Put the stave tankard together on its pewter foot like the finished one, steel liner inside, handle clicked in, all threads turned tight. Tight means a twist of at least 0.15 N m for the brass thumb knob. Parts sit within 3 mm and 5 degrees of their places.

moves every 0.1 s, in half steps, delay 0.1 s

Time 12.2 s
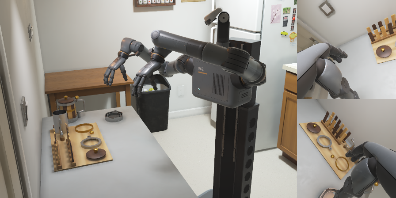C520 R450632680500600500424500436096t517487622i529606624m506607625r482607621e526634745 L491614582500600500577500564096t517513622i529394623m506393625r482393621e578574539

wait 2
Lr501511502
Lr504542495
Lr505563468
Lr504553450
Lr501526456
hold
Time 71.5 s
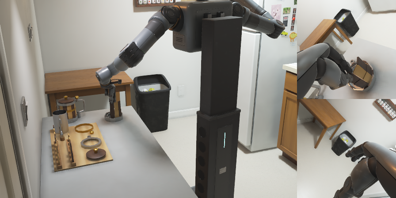C520 R631568800500600500451500587096t517487622i529606623m506607625r482607621e681570714 L439665689499600503494503400000t517461623i524444625m506445625r487458557e477578596

L500512500
L502512502
L502510502
L500508500
hold
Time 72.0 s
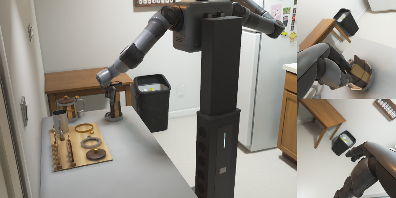C520 R631568800500600500451500587096t517487622i529606623m506607625r482607621e681570714 L439668689499600503494503400000t517461623i524444625m506445625r487458557e477579597

hold
hold
Lt501491497i500505498m500504498r500499500
Lt500499500i500501500m500501500r500499500
Lt500501500i500499500m500499500r500501500
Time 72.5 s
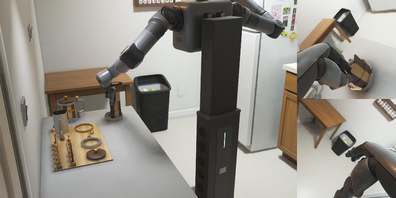C520 R631568800500600500451500587096t517487622i529606623m506607625r482607621e681570714 L439668689499600503494503400000t517461623i524444625m506445625r487458557e477579597

Lt500502500i500498500m500498500r500501500
Lt500502500i500498500m500498500
Lt500502500i500497500m500497500
Lt500507500i501493500m500492500r500501503
Lt500507500i501493500m500492500r500501505
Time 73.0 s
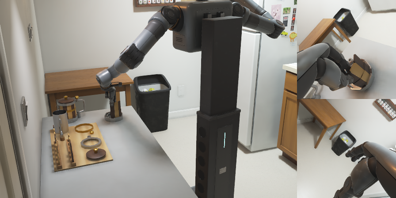C520 R631568800500600500451500587096t517487622i529606623m506607625r482607621e681570714 L439668689499600503494503400007t517465624i525441625m506442625r487459557e477580597

Lt500506500r500501505
Lr500501506
Lr500500505
hold
hold
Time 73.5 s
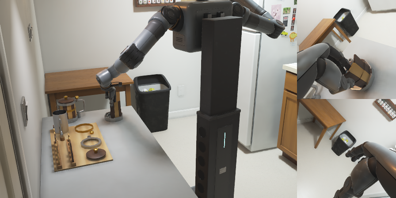C520 R631568800500600500451500587096t517487622i529606623m506607625r482607621e681570714 L439668689499600503494503400020t516471624i525435625m506435625r487460565e477579597

Lr500500501
hold
hold
L500490500
L500470500
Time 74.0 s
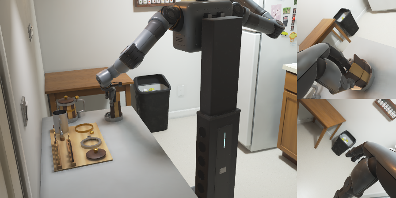C520 R631568800500600500451500587096t517487622i529606623m506607625r482607621e681570714 L439668689499600503494503400021t516472624i525435625m506435625r487460567e477579596

L494458487500492500500
L483458458500478500500
L474466432500464500500
L468480415498452500500
L463492406498448500500
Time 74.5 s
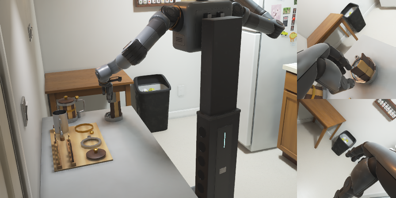C520 R631568800500600500451500587096t517487622i529606623m506607625r482607621e681570714 L435658678498600503514503401021t516472624i525435625m506435625r487460567e486572587

L461498404500446500500
L461500404500446500500
L461500404498448500500
L461498404498448498500
L461498404498446498500
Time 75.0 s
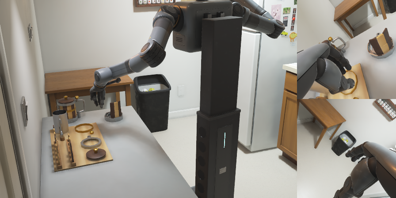C520 R631568800500600500451500587096t517487622i529606623m506607625r482607621e681570714 L424657651498600501561502421021t516472624i525435625m506435625r487460567e506576581

L461500404498446500500
L461498406498448500500
L461498406500448500500
L461498406500446500500
L461500406498446500500
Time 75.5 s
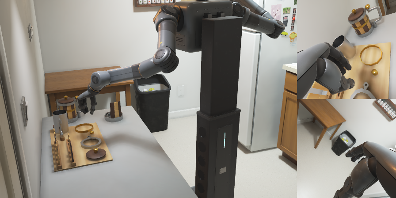C520 R631568800500600500451500587096t517487622i529606623m506607625r482607621e681570714 L413657625499600501592501460021t516472624i525435625m506435625r487460567e517584585

L461500408498448500500
L461498406500448498500
L461498406500446498500
L462502412498450500500
L467510423498456500500
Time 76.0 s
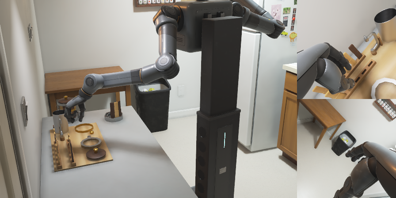C520 R631568800500600500451500587096t517487622i529606623m506607625r482607621e681570714 L403656598500600501599500510021t516472624i525435625m506435625r487460567e515593592

L473518441498466500500
L482524464498480500500
L490522483498490500500
L495512494
hold
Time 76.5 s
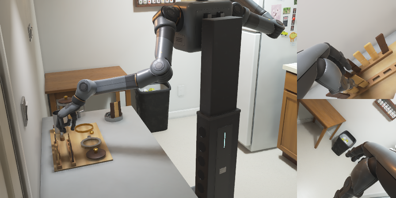C520 R631568800500600500451500587096t517487622i529606623m506607625r482607621e681570714 L398661586500600500594500533021t516472624i525435625m506435625r487460567e510596596

L500500502500500500500
hold
L498506502
L498520502
L498530500t500498500i500501500m500501500
